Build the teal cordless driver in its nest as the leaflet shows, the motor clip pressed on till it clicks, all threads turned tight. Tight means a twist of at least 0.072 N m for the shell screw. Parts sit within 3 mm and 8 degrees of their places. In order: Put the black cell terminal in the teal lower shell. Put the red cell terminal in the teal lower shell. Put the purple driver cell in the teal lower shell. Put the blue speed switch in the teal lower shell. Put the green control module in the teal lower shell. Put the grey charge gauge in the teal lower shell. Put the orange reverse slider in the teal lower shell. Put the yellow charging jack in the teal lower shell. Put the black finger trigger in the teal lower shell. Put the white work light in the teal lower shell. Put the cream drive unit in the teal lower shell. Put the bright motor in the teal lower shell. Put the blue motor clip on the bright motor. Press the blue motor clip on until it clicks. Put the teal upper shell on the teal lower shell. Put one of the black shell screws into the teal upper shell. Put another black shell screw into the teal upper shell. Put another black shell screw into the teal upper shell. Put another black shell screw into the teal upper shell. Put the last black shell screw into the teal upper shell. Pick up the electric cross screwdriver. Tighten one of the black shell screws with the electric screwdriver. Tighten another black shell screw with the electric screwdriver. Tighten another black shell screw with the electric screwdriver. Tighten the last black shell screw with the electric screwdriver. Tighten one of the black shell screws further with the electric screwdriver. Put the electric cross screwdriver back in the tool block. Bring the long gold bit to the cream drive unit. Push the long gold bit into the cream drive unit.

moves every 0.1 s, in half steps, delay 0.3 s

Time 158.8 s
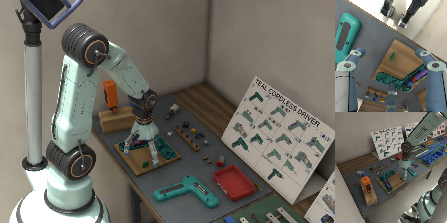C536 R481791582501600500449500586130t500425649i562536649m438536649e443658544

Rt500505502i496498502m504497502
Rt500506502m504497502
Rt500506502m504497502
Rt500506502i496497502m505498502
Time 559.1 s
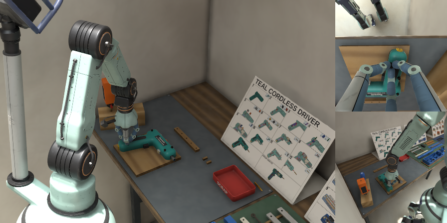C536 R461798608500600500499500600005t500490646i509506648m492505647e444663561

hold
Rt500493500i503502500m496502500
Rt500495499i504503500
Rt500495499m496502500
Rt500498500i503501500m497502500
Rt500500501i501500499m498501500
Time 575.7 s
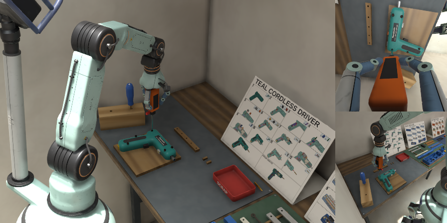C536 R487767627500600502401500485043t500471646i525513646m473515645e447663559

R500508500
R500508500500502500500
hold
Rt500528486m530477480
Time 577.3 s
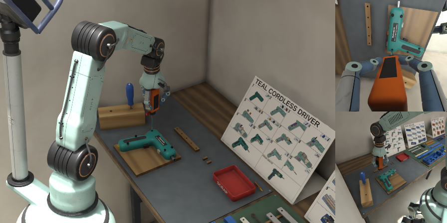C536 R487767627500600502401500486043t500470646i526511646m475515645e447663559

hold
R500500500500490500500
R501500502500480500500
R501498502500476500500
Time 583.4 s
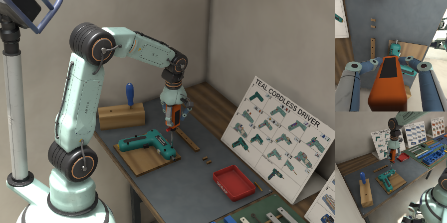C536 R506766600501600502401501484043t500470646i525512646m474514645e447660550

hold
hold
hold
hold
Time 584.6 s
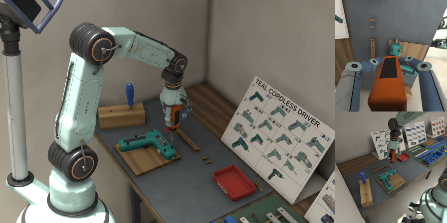C536 R506766601501600502401501485043t500470646i525512646m474514645e447660550

hold
hold
R501508502501502502500
hold
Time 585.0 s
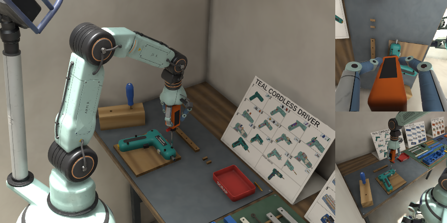C536 R506766600501600502401501485043t500470646i525512646m474514645e447660550

R500506500
hold
R500508500
hold
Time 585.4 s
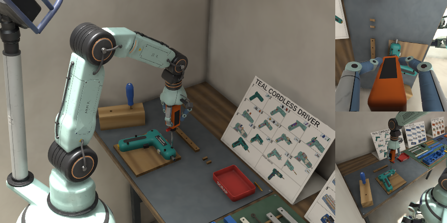C536 R506766601500600503401501486043t500470646i525513646m473514645e448660550

hold
hold
R501506502500502500500
hold
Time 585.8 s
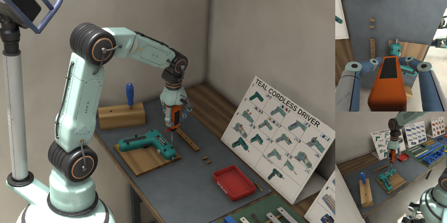C536 R506767600500600503401501486043t500470646i525513646m473514646e448660550

R498508501
hold
hold
hold
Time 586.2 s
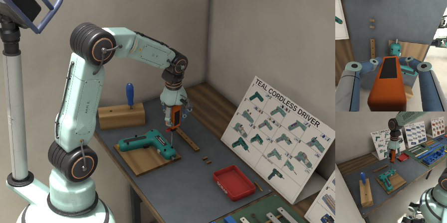C536 R506767601500600503401501487043t500470646i525513646m473514646e448660550

hold
hold
hold
hold
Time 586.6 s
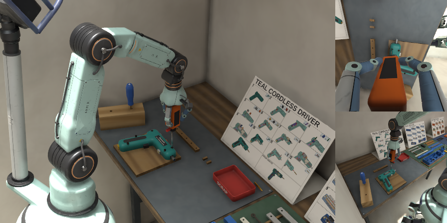C536 R506767600501600503401501487043t500470646i525513646m473514646e447660550

R500498500
hold
hold
hold
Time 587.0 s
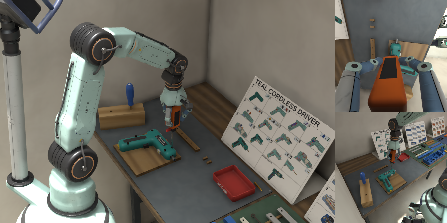C536 R506767600501600503401501487043t500470646i525513646m473514646e448660550

hold
hold
R500502500
R500504500i472481482
R500506500
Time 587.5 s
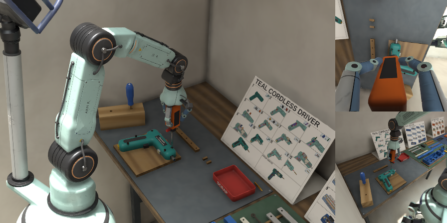C536 R506767600500600503401501487043t500470646i525513646m473514646e448660550

hold
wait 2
R500504500500502500500
R500498500500500500500i471483483m527475482
hold
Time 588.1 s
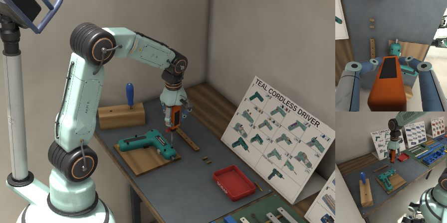C536 R506767601501600503401501487043t500470646i525512646m474514646e448660550

Ri467487483m522471482
Ri465489482
Ri464490482m519469482
hold
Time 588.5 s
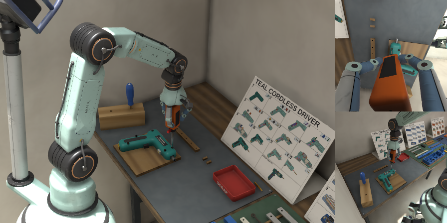C536 R506767601501600503401501485043t500470646i530508646m479518645e447660550

R502500499500502500500
R501500502500490500500
R501498502500474500500
R501498502500466500500
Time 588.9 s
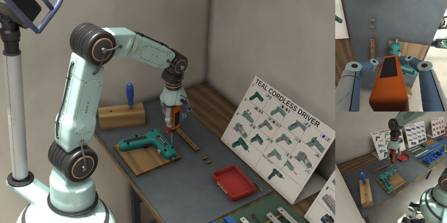C536 R506767600500600503401501486043t500470646i526512646m475515646e447660550

R501498502500466500500i472483483m529474480
R501498502500466500500i476481484m532476480
R501498502499466498500i478479485m534478480
R501498502499478498500
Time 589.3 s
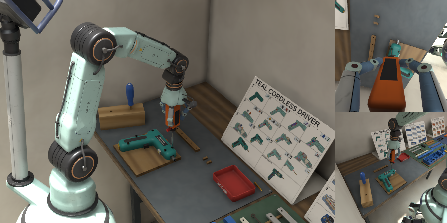C536 R506767601500600503406501466043t500470646i520516645m468510646e448660551

R498498501500492500500i478478485m534479480
hold
R500498500i479477485m535480480
hold
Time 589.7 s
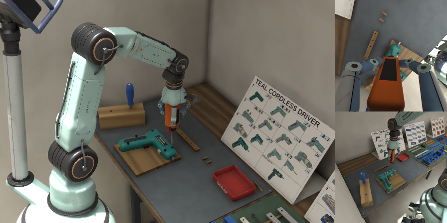C536 R507767601500600502414501449043t500470646i520516645m468510646e448661551

R500498500500498500500i479477485m535481480
hold
Ri479476484m535481480
hold
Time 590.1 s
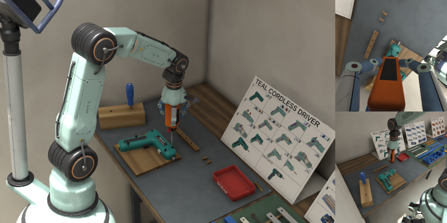C536 R506767601500600502414501449043t500470646i521515646m469511646e448661551

R500500500t499530485i479475484m536482480
hold
R500502500t499530485i480474484m536483480
R500504500
R499506498
R499508498
Rt499530485i480473484m536484480
R500508500
hold
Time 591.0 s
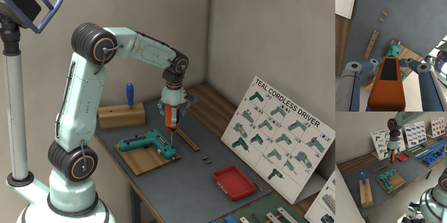C536 R506767601500600502414501449043t500470646i521515646m470511646e448661551

Rt499530485i481472484m536485480
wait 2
R498508501499494498500
R497508503497492499500
Rt499530485i480472484m535485481
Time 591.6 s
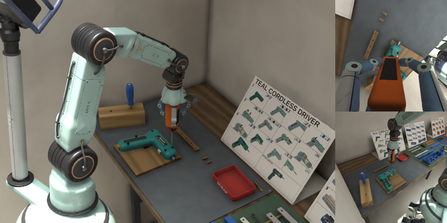C536 R507767601500600502414501449043t500470646i522514646m470512646e448661551

hold
R498504501500496500500
R498500501500496500500t499530485i472479483m526479484
Rt499530486i465485483m519475486
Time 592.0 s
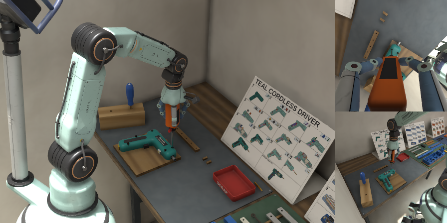C536 R506767602501600501415501447043t500470646i524513646m472513645e448661551

Ri463489482m515473486
Ri462490483m514471486
Ri462491482m514470485
Ri461491482m513469485
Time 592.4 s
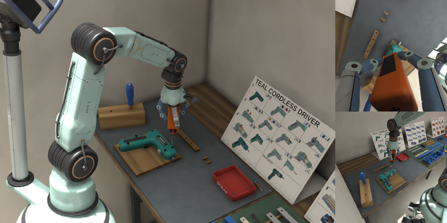C536 R506767602501600501416502445044t500471645i535504646m486520643e448661551

Rt500529485i461492482m513468485
Ri460493482m512467484
R500502500i460494482m512466484
R500504500i460495482m512465484
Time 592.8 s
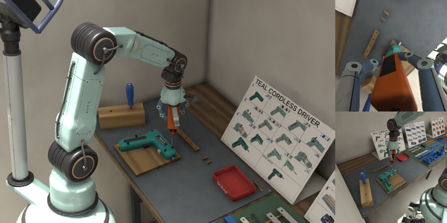C536 R506767602501600501417501445043t500471645i534505647m485520644e448661551

R498506501
R498508501
hold
R500510500i465491483m519467482
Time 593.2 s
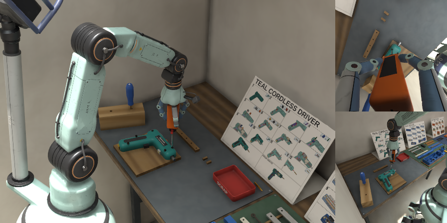C536 R506767601501600501417501444043t500470645i529510646m479517645e448661551

hold
hold
hold
R499510503498502501500
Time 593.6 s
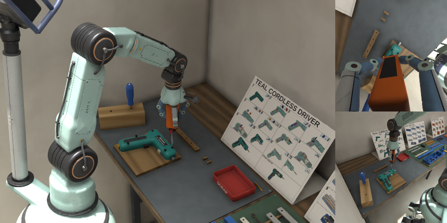C536 R506767601501600502417502444043t500470645i526512646m475514645e448661551

hold
hold
hold
R498510501500504500500
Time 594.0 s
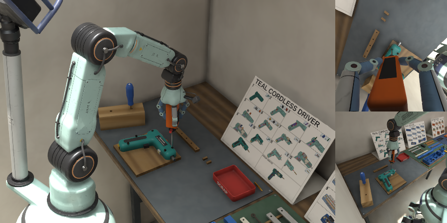C536 R506767602501600501417501444042t500470645i525512645m474514645e448661551

hold
hold
hold
R500514500
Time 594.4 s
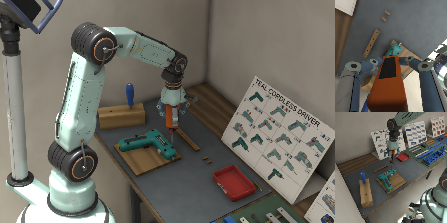C536 R506767602501600501418502443042t500470645i525512645m475514645e448661551

R500516500
Rt500528488i466483480m531482482
R499518498
hold
R497518499
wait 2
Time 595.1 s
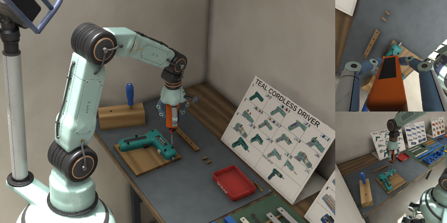C536 R506767602501600502418502443042t500470645i525512645m476516644e448661552

R498518501496498501500
hold
R498518501498500501500
hold
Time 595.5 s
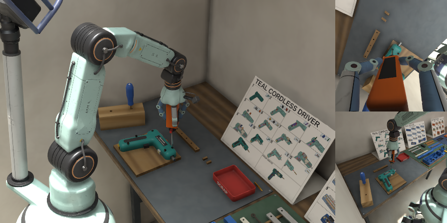C536 R506767602501600502417502444042t500470645i526512645m477516644e448661551

hold
hold
R497520499
R497522499
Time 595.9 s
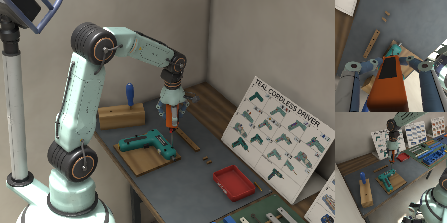C536 R506767602502600501418502443042t500470645i525512645m477516644e448661552

R497524499
R499526498
hold
R499528498
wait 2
R497524499
R497520499499504503500
R497516499
R497512499
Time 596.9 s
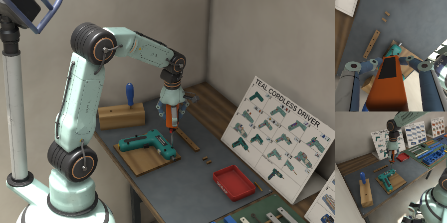C536 R506768602502600501418503443042t500470645i526512645m477516644e448661552

R498510501499502503500
R500508500
R499508498498502501500
hold
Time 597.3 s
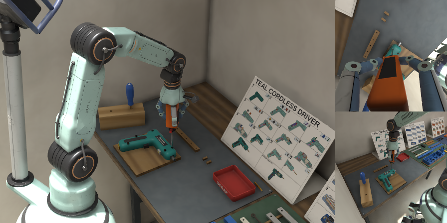C536 R506767602502600501417502445042t500470645i526512645m477516644e448661551

hold
R500506500
hold
R500504500
hold
R499502498
hold
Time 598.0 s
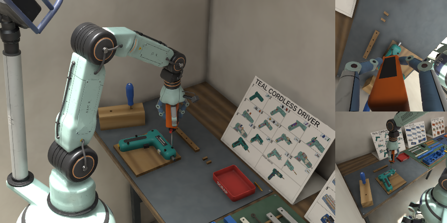C536 R506767602502600500416502445042t500470645i526512646m477517644e448661552

hold
hold
R500500500
R500498500501498502500
Ri465483478
R500496500500500500500
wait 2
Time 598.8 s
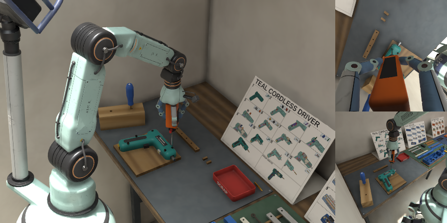C536 R506767602501600500417501444042t500471645i526513646m477517645e448661551

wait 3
R498496501
R498498501497498499500
R497498503
R497498503497498499500i465482478m530479481
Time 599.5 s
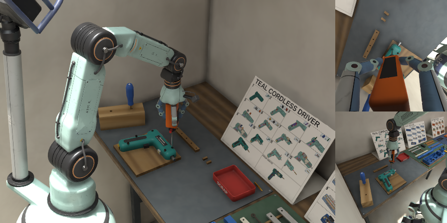C536 R506767602502600500417502444042t500471645i526513646m477517645e448661551

R498496501498498501500
R500494500
hold
R500494500
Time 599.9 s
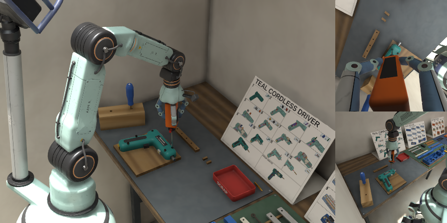C536 R505767603503600499418501443042t500471645i526513646m477517645e448661552

hold
hold
hold
hold
